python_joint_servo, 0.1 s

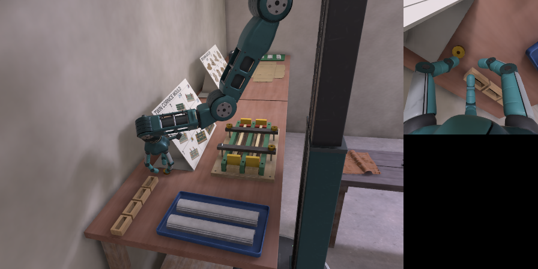R joints -25 22 66 -43 -100 -78, 471 91 57, 0 -8 -100, -17 98 -8, 39, tips 0 -35 152, 22 13 152, -21 12 152. Torso joints 835. Base. Camera 22 944 701, 27 -84 -47, -96 -26 -8
arm.servo_j([-0.440, 0.383, 1.153, -0.749, -1.748, -1.359])
arm.gripper.move(0.039)
arm.move_thumb(0.000, -0.035, 0.152)
arm.move_index(0.022, 0.013, 0.152)
arm.move_middle(-0.021, 0.012, 0.152)
torso.move(0.835)
base.move(0.000, 0.000, 0.000)

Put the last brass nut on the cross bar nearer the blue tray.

arm.servo_j([-0.429, 0.380, 1.145, -0.750, -1.732, -1.360])
arm.move_index(0.022, 0.012, 0.152)
